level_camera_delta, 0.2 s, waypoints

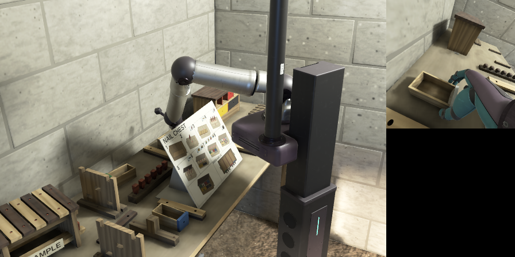R -106 890 1729, -25 95 18, 59 0 81, 69, tips 15 4 125, 24 88 125, 7 88 125, -10 40 66, -21 39 59. Base. Camera 930, -1 43 90, 100 3 0

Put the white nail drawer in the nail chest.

R500500500500500500493t500503500i500494500m500495500r500500499l500500500 B500500500
